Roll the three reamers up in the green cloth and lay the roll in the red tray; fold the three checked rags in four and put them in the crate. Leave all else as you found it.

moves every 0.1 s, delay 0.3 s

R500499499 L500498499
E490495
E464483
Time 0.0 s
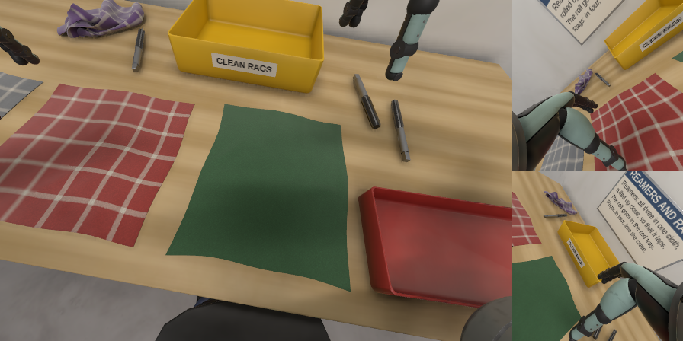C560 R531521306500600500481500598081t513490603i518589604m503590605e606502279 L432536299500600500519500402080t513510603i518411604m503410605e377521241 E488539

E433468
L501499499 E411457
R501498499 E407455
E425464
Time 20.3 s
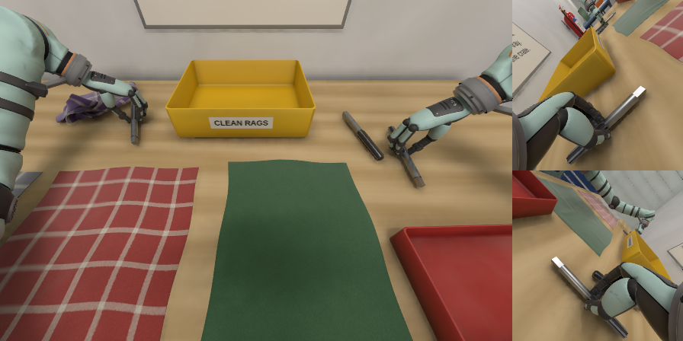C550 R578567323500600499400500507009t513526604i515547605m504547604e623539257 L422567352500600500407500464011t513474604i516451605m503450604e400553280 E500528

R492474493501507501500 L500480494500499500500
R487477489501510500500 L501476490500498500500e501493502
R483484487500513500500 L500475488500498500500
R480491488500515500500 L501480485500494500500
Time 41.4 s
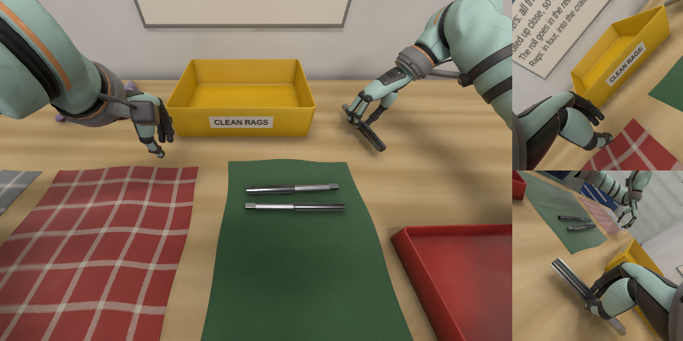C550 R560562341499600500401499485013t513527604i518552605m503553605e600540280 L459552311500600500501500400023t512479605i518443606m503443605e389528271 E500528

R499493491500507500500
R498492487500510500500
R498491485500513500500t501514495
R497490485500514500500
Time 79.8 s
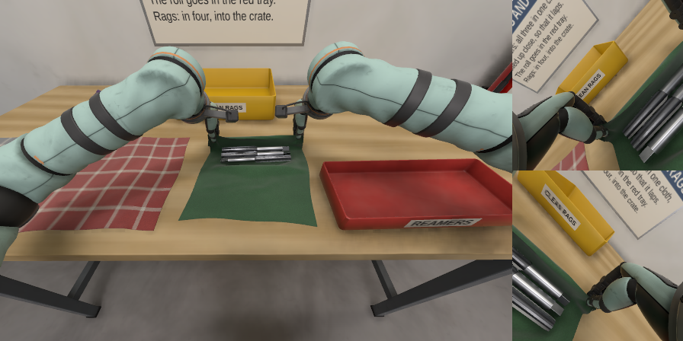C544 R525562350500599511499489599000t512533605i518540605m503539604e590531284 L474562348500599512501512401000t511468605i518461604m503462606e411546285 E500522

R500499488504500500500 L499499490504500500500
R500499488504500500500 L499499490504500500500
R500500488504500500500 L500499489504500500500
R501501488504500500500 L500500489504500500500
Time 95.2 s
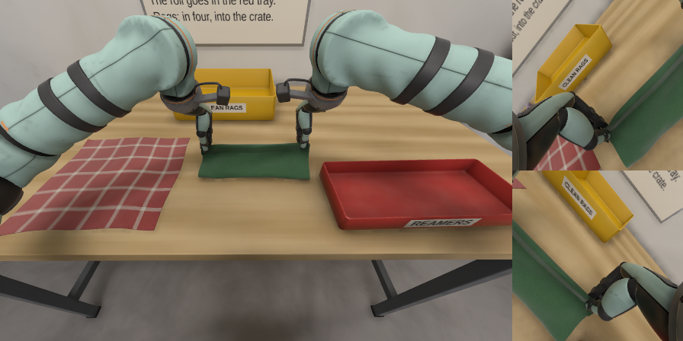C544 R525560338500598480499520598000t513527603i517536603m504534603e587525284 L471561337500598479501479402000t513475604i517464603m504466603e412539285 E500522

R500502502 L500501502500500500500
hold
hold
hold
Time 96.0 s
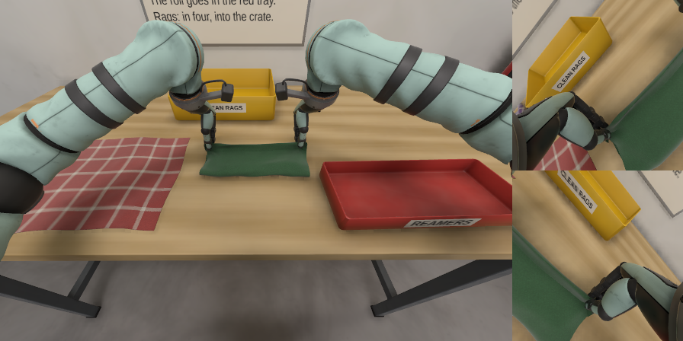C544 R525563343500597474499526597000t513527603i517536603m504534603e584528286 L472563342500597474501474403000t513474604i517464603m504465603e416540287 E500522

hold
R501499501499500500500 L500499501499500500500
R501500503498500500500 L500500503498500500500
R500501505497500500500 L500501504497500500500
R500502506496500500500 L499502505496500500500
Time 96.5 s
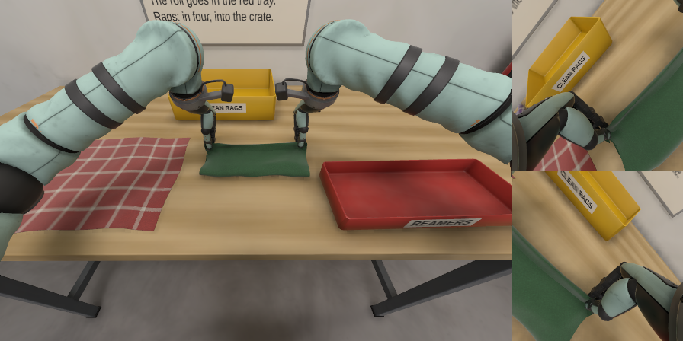C544 R525563343500597475499525597000t513527603i517536603m504534603e584528286 L472563342500597474501474403000t513474604i517464603m504466603e416540287 E500522

R501502505496500500500 L499502505496500500500
R501503505497500500500 L499503505497500500500
R500503505498500500500 L499503504498500500500
R500503504498500500500 L500503504498500500500m501505497
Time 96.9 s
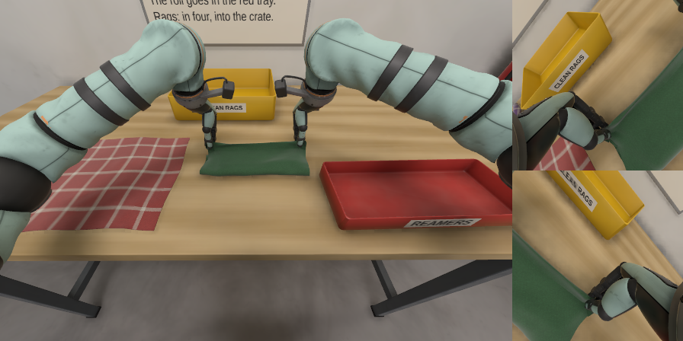C544 R525564346500595470500530595000t513527603i517536603m504534603e581529287 L472564344500595469501469405000t513474604i517464603m504466603e419540288 E500522

R501503504498500500500 L500503504498500500500
R501504504 L500503503
R500504504499500500500 L500504503499500500500
R500504503 L500504503
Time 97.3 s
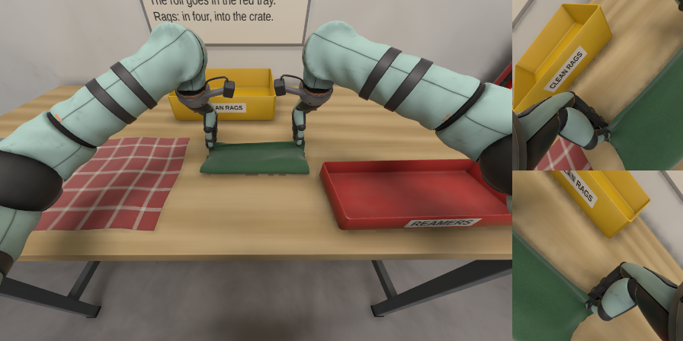C544 R525566348500594465500535594000t513527603i517536603m504534603e577530288 L472566346500594465501465406000t513474604i517464603m504466603e422541289 E500522

R501503502499500500500 L500503502
R501502501 L499502501499500500500
R500500500
hold
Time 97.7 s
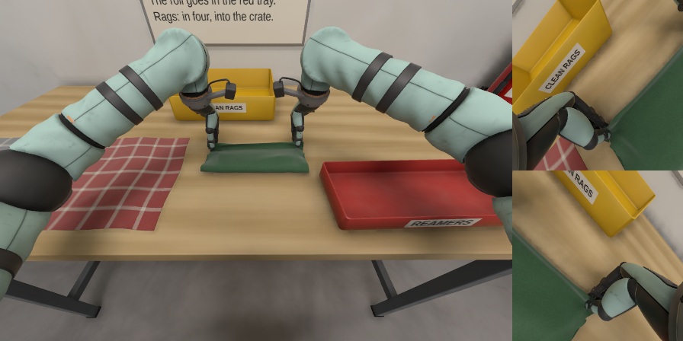C544 R525569350500593463499537593000t513527603i517536603m504534603e575531289 L472569348500593463501463407000t514474604i517464603m504466603e424542289 E500522

hold
R501498500t503523491 L500498499
R501498501t502517495i499493496m500502500 L500498501t501482494i499508496m500498499
R500498501t501505499i500508501m500510501 L500497501t500494499i500492501m500490502
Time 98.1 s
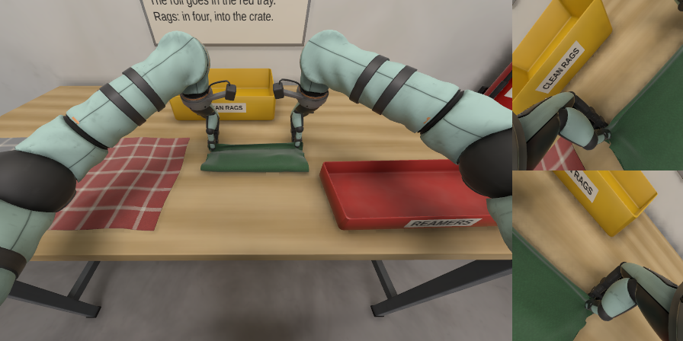C544 R525570351500593462500538593000t513527603i517536603m504534603e574532289 L472570349500593462501462407000t514474604i517463603m504466603e425542290 E500522

R500497501t500496501i500518502m499519503 L500497501t499503501i500484502m500481503
R500497501t500493501i500517501m500516501 L500497501t499506501i501482501m500480502
R500497501t499491502i500515501m500513501 L500497501t499508501i501485500
R500497501t500496501i500507500 L500497501t500504500i500493500
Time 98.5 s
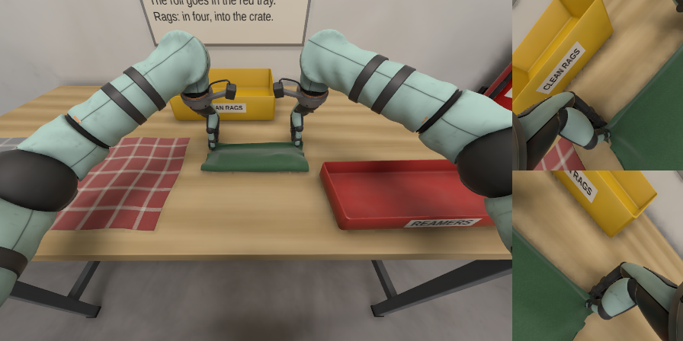C544 R526570352500593463500537593000t513528603i518538604m504536603e573532289 L472570350500592462501462408000t513473604i517462604m504464603e426542290 E500522

R500498500t500499500i500502500 Li500498500m500498500
R500498499 L500498499
hold
hold
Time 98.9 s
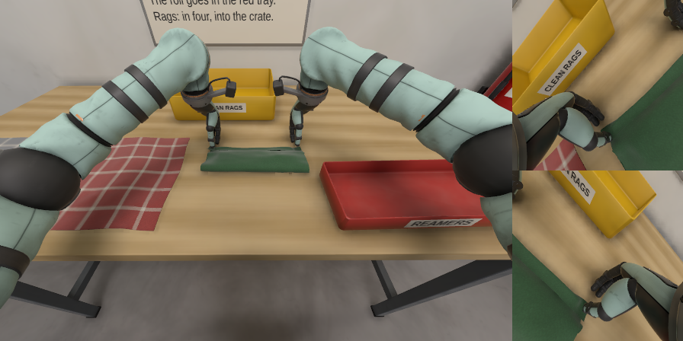C544 R526569353500593462500538593023t512521605i518557605m503556605e572532290 L472569351500593462500462407022t513478604i518443605m504443606e427541290 E500522

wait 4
L499498497
hold
hold
hold
E492500
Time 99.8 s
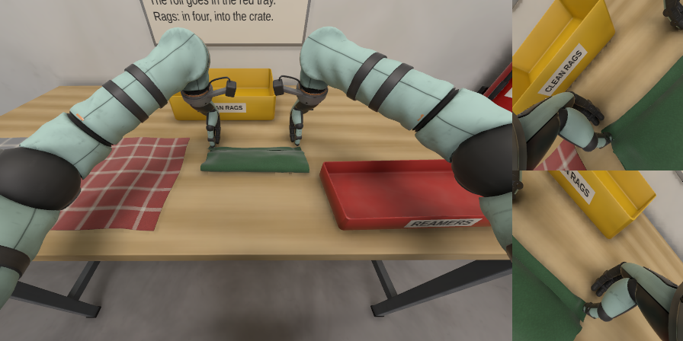C544 R525569353500593463499537593022t513522604i518557605m503557605e572532290 L472569351500593462501462407022t513478604i518443605m504443606e427541290 E500522

E469500
E437500
E404500
E381500
E372500
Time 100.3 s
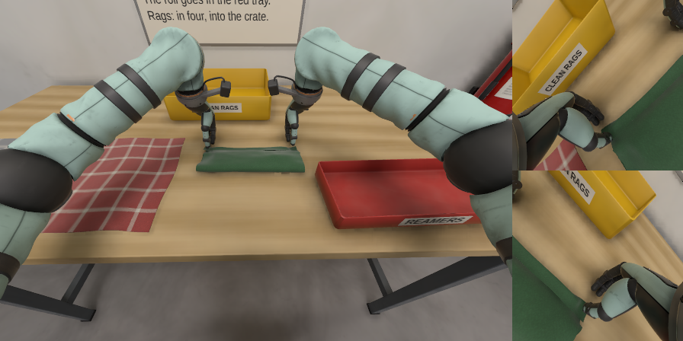C544 R521569354502593463496537593022t513522604i518557605m503557605e569532292 L467569350502593462504462408022t513478604i518443605m504443606e424541287 E498522

E379500
E401500
L501498499 E435500
hold
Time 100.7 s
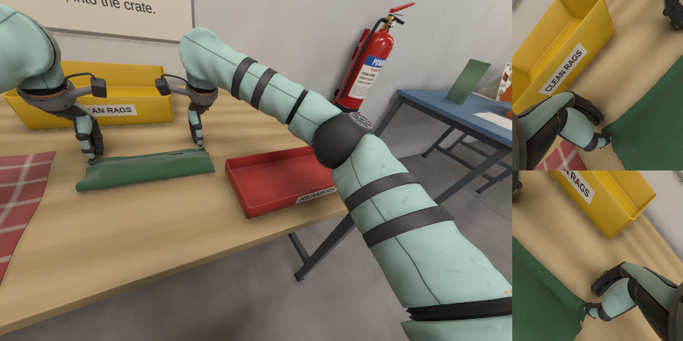C540 R464570351517593467457537582022t513522604i518557605m503557605e534533315 L417570324518593466543462418022t513478604i518443605m504443606e405542249 E471522

hold
hold
hold
hold
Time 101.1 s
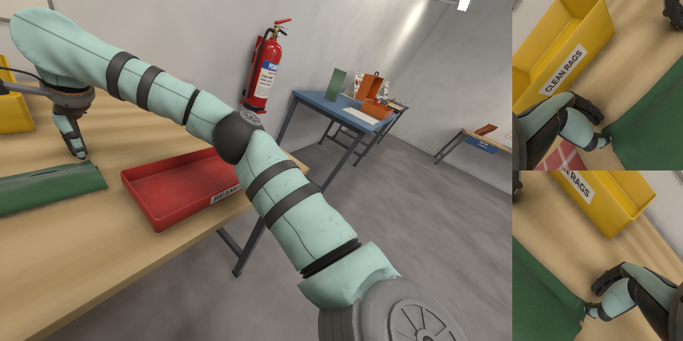C534 R425572332527593475432537563022t513522604i518557605m503557605e503535322 L390572291528593474568462437022t513478604i518443605m504443606e403544216 E451522

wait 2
E512500
E537500
E570500
E601500
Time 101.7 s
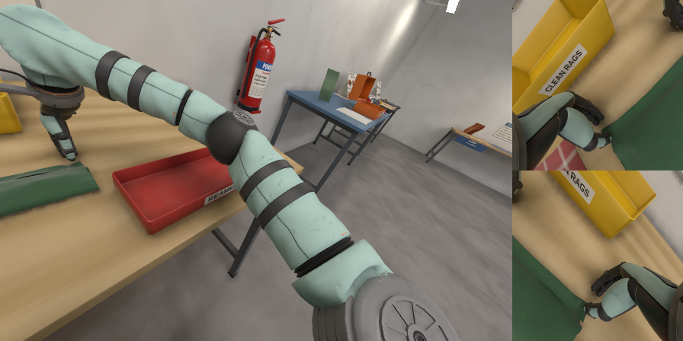C534 R423572331528593475431537562022t513522604i518557605m503557605e502535322 L389572289528593475569462438022t513478604i518443605m504443606e404544215 E450522

E622500
E628500
E618500
E593500
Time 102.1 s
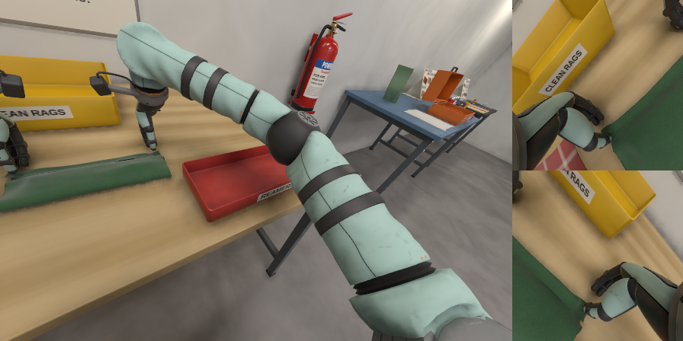C538 R451571346521593469448537577022t513522604i518557605m503557605e525533319 L407571315521593469552462423022t513478604i518443605m504443606e403543239 E464522

E558500
hold
hold
hold
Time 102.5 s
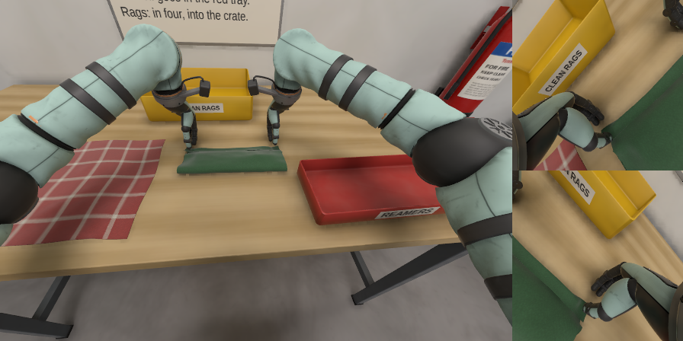C544 R518569354502593463494537593022t513522604i518557605m503557605e568532294 L464569349502593462506462408022t513478604i518443605m504443606e423541286 E496522

hold
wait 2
R500492498502500500500t500498500i500502500m500502500 L500493498502500500500t500503500i500498500m500498499
R500487497504500500500t500492500i500508500m500508500 L501487497504500500500t500508500i500492500m500492499
R499485494506499500500t500487500i500513500m500513500 L502484495506500500500t500513500i500487500m500487500
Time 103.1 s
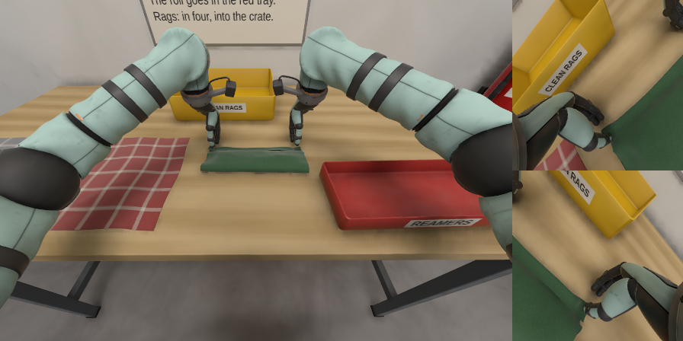C544 R525569353500593463499537593022t513522604i518557605m503557605e572532290 L471569351500593462501462407022t513478604i518443605m504443606e427541290 E500522

R498485492507499501500t500483500i500516500m500515500 L504485494507501499500t500517500i500483500m500484500
R496487489508499501500t500483500i500515500m500516500 L506488490508501499500t500516500i500485500m500485500e493505499
R495490485508499501500i500510500 L507490485508501499500i500490500m500490500
R493492480508498502500t500494500 L508491482508502498500
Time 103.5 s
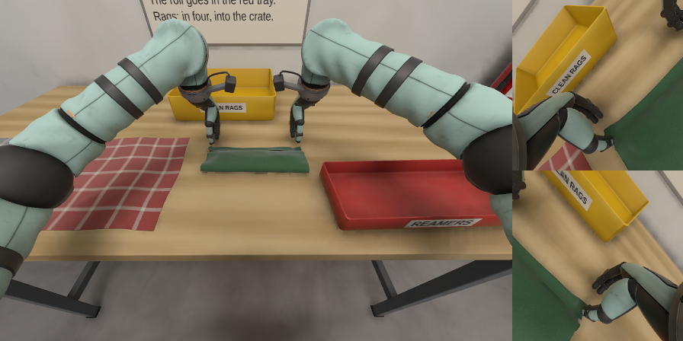C544 R525565352500595468499532595036t513516604i518564605m503564605e574530289 L472565350500595467501467405036t513485604i518436605m504436605e425540289 E500522

R492493478508498502500 L510493480509502498500
R493496478508498502500 L509496480509502498500
R493498479508498503500 L509497481508502497500
R492500481508498503500 L508500482508502497500
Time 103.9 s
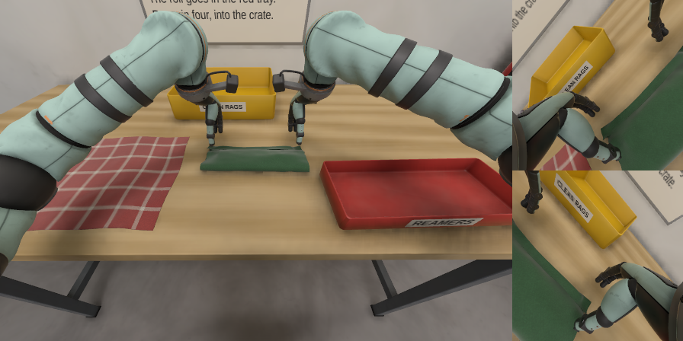C544 R523560346499598481496519598067t513499605i518579605m503579605e582528286 L475560345502598480498480402066t513500604i518421605m504421605e419540288 E500522

R492501482508498503500 L508502483508503497500
R493502485506498502500 L506502486506502498500
R495502489504498502500 L505501489504501498500
L502501494
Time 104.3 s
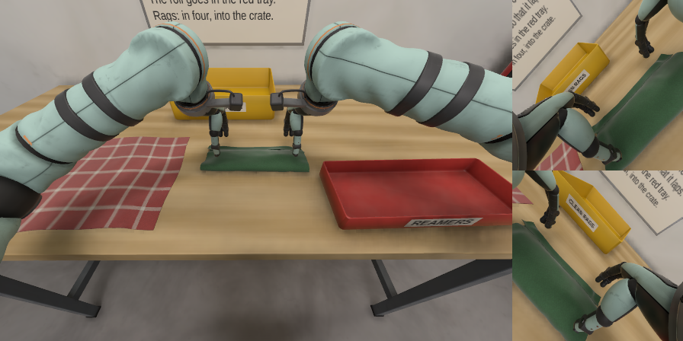C544 R519560338496600494493506600068t512499605i518579605m503580605e589528284 L479560338505600494494495400068t513501604i518421605m504421605e413543286 E500522

hold
R500499499500500500500 L500498499
hold
hold
